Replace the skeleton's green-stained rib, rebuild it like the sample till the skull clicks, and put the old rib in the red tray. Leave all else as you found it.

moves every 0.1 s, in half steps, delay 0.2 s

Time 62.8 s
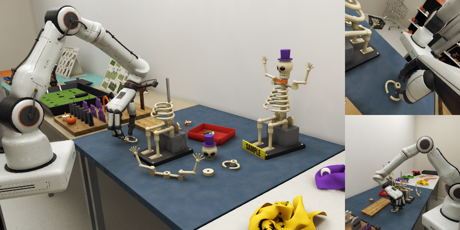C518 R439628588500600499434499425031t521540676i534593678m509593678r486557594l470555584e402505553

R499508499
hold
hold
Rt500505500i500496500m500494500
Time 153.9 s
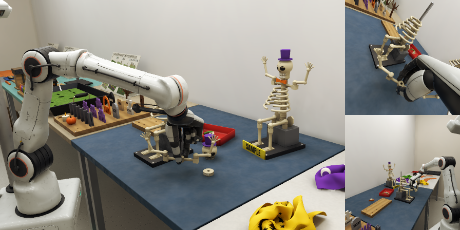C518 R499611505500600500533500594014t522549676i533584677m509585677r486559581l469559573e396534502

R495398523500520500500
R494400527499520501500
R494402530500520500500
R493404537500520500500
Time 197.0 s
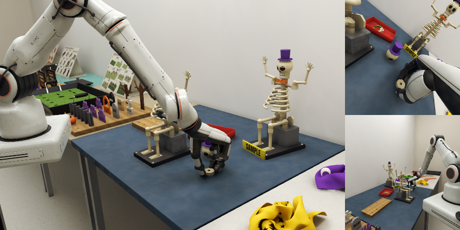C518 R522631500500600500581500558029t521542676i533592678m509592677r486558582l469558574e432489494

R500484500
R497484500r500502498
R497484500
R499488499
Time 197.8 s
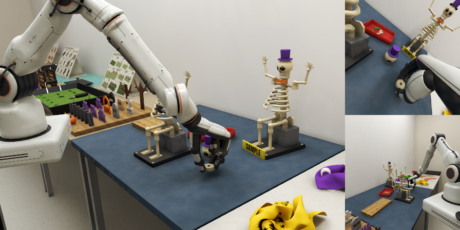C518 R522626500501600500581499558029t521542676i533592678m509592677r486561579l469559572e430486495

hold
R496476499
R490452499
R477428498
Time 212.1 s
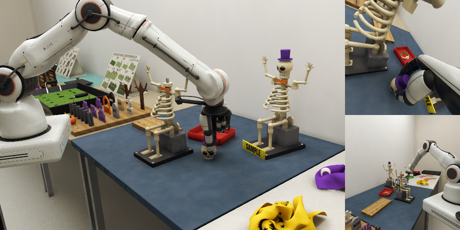C518 R527622533500600500516500599041t521535676i534599678m509596678r486561579l469559572e442500506

R497500500t500506499i499496499m500498499
Rt500499500i500501500m500501500
Rt500499500i500502500m500502500
R499498499t500498500i500502500m500502500
Rt500498500i500502500m500503500
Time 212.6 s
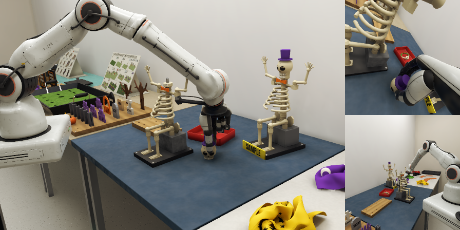C518 R527622533500600500516500599045t521533677i534601678m509597678r486561579l469559572e442500506

Rt500495500i500505500m500507500r500499502l500499502
Rt500490500i500510500m500512500r500500505
R494502500t500489500i500510500m500513500r500499506l501497507
R492506500r500495506l501498504
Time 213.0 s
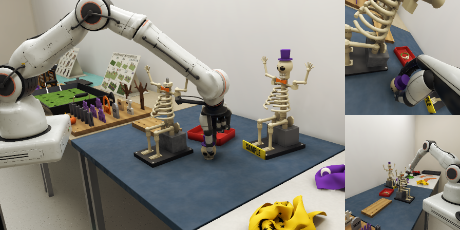C518 R527622533500600500516500599056t521528677i534607678m509604678r486560582l469558574e442500506

R492510500r500496506l501497505
R492514500i499501500r499500505l501498504
R494516500r500501505
R497514500r500500503l501500503
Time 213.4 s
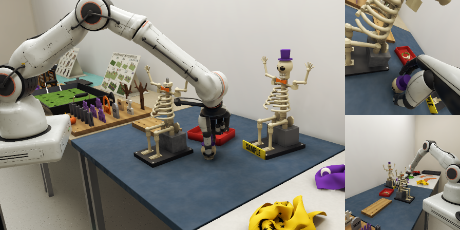C518 R526625533500600500516500599072t521520676i534613678m509613678r486558590l470554581e442500506

R500508500r500500502
R500504500r500500502l500501502
hold
hold
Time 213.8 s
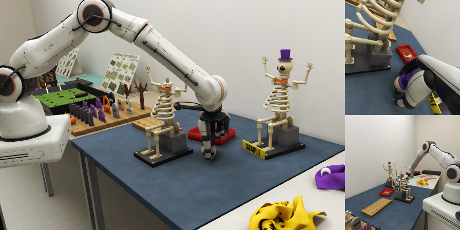C518 R526627533500600500516500599072t521520676i533613678m509613678r486558593l470555583e443501506

hold
Rt500506500i500494500m500495500
R499498501t500511500i500489500m500489500
Rt500512500i500488500m500489500
R499498501t500510500i500487500m500489500
Rt500497500i500494500m500496500
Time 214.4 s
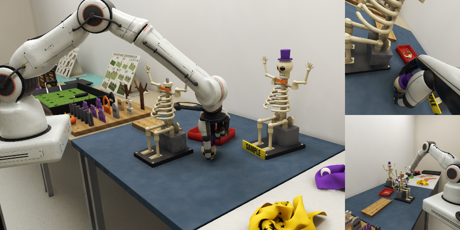C518 R526628533500600500516500599057t521527677i533605678m509606678r486558594l470555584e443501506

Rt500501500i500498500m500499500
Rt501510498i500497499m500498499r500500497l500501498
Rt502520496i499494498m500494498r500500496l501501496
Rt502520496i499492498m500492498r500500496
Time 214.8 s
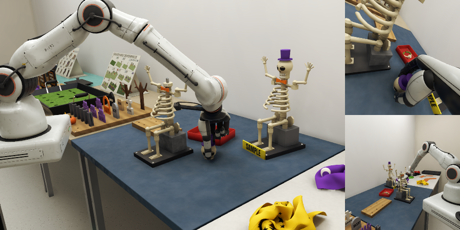C518 R526627533500600500516500599050t521528677i534599679m509601678r486558594l470555584e443501506

Rt502520496i499488497m500490497r500500496l501501496
Rr500500496l501501497
Rr500500496l501501497
R497494500i498489498r500501496l500501497
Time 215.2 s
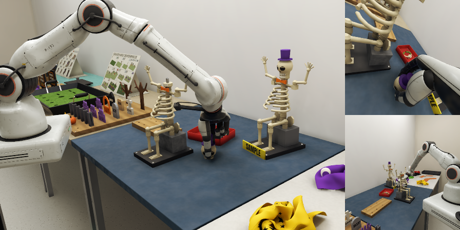C518 R526628533500600500516500599046t521532676i534599678m509600678r486558588l470557579e443501506

R497492500
R500488500r499501496l500501497
R500484500
R497482500r499501496l500501497
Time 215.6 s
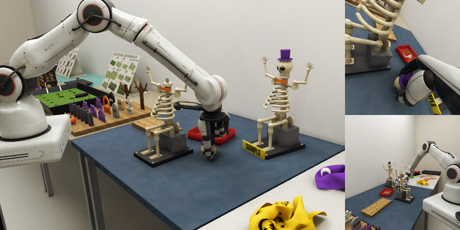C518 R526626533500600500516500599046t521532676i534599678m509600677r486558584l470558575e443501506

R497484500
R499490499
Rr500502499
hold
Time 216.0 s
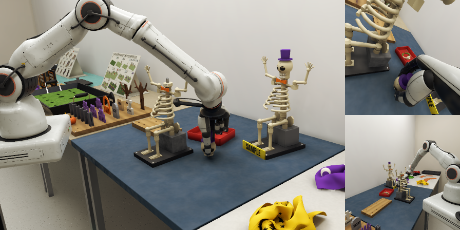C518 R526624533500600500516500599046t521532676i534599678m509600677r486559580l469559573e442499506

hold
R499476501
R500452500
R506424503
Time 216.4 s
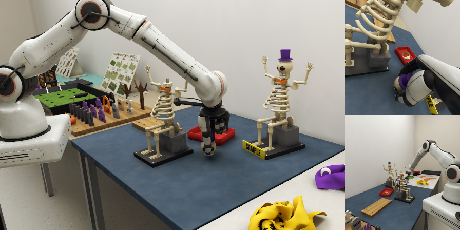C518 R526622533500600500516500599046t521532676i534599678m509600677r486561580l469559572e441498506

R509408508
R518400516
R522402523500502500500
R522404532500510500500
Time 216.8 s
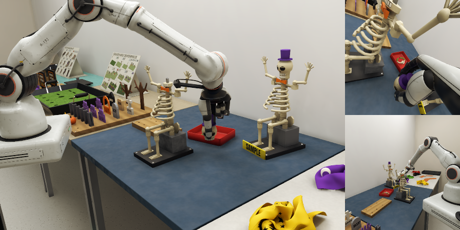C518 R529601536500600500516500599046t521532676i534599678m509600677r486561580l469559572e436491507

R518406539500520500500
R506408546500528500500
R491412548500532500500
R469416548501534499500
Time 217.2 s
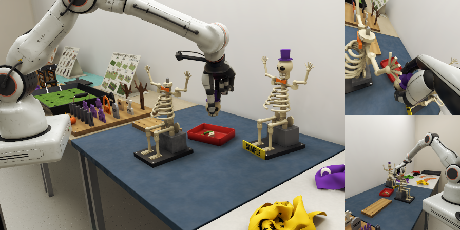C518 R532583544500600500530500596046t521532676i534599678m509600677r486561580l469559572e430484511

R451418544501536499500
R435428535499534499500
R425432528499534499500
R419438520500534500500
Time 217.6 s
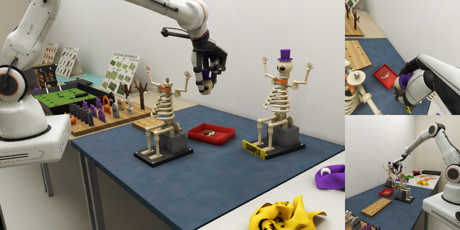C518 R523566553500600500554500584046t521532676i534599678m509600677r486561580l469559572e411470515

R414440510500534500500
R412448500500534500500
R415452495499532501500
R426464489499522501500
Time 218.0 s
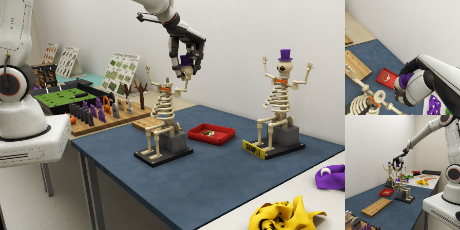C518 R502552556501600501577499564046t521532676i534599678m509600677r486561580l469559572e384460514

R443476485499512501500
R466496490
R487510493
hold
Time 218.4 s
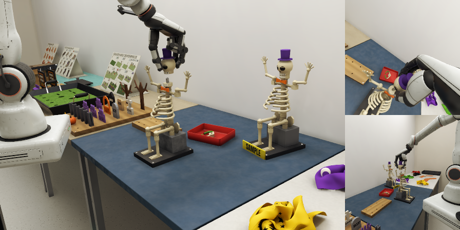C518 R491549554501600501582499557046t521532676i534599678m509600677r486561580l469559572e368458511

R500502497
R499498499499500501500
hold
hold
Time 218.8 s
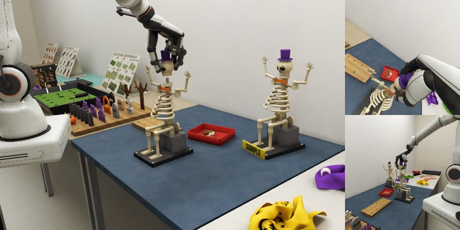C518 R491550554500600500582500557046t521532676i534599678m509600677r486561580l469559572e369458511

hold
R499500499
R499504499503500500500
R499508499
R500510497501500499500
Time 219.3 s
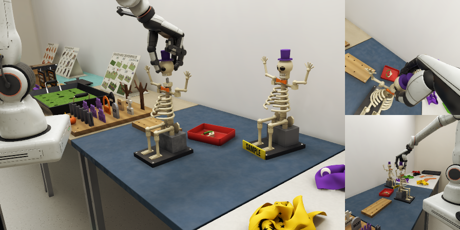C518 R491550554500600500582500557046t521532676i534599678m509600677r486561580l469559572e369458512

R499510499
R499510499
R499508499
R499508499
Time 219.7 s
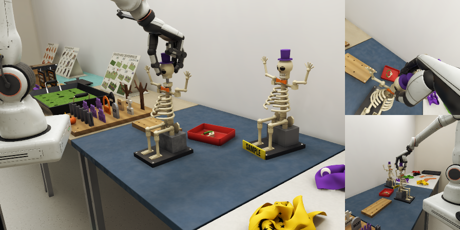C518 R491553554500600501582499557046t521532676i534599678m509600677r486561580l469559572e369458512

R499506499
hold
hold
hold
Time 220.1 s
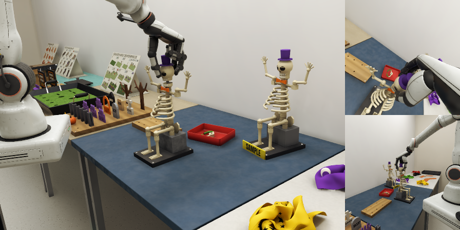C518 R491554554500600501582499557046t521532676i534599678m509600677r486561580l469559572e370458512

R499502499
R499506499
R499506499
hold
hold
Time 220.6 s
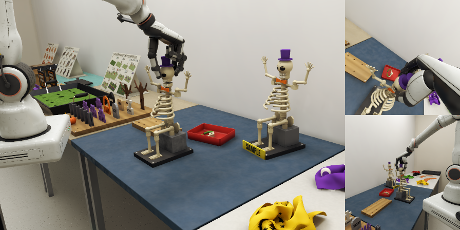C518 R491556554500600501582499557046t521532676i534599678m509600677r486561580l469559572e370458512

hold
R499500499
R499502499
hold
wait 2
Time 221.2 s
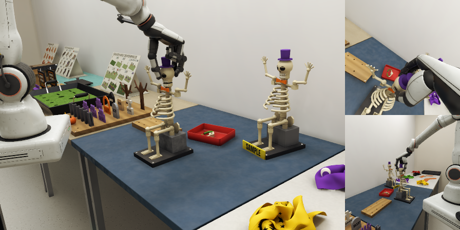C518 R491556554500600501582499557046t521532676i534599678m509600677r486561580l469559572e371458512

Rt502510499i499494499m500495499
Rt499500500i500499500m500499500
Rt500499500i500501500m500501500
R499500499t500499500i500502500m500502500
Rt500499500i500503500m500503500
Rt500498500i500503500m500503500
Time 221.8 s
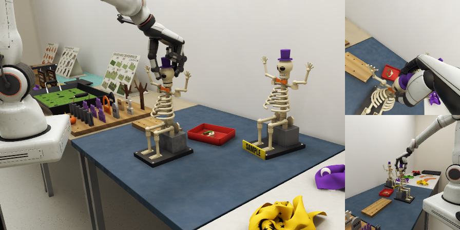C518 R491556554500600501582499557050t521529677i534601678m509602678r486561580l469559572e371458512

Rt500493500i500508500m500506500r500499502l500500503
Rt500495500r500497509l500499505
Ri500504500r500499507l501496506
Rr500499504l501497507
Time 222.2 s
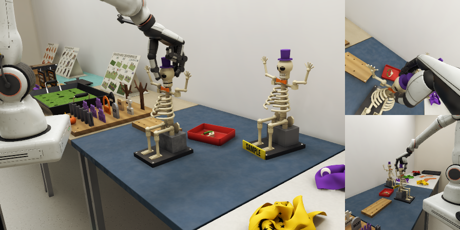C518 R491556554500600501582499557063t521524677i534609678m509608678r486558585l469558576e371458512

Rr500498505l500500504
Rl500501504
R499496499r500498504l501500503
R499492499r500500503l501500502
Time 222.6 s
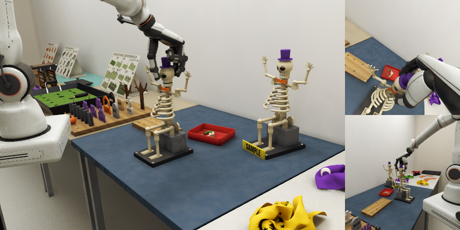C518 R491556554500600501582499557063t521524677i534609678m509608678r486556591l469557582e371458512

R499488499500498500500r500501502l501499501
R499488499l500499501
R499488499499498501500
R501486499
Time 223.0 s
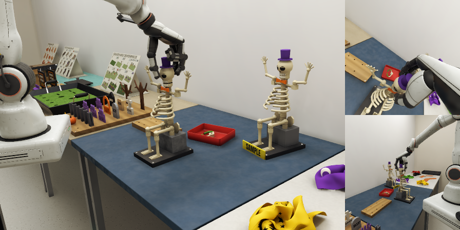C518 R491554554500600501582499558063t521524677i534609678m509608678r486557594l470555584e370458512

R501490499
R499496499
hold
hold
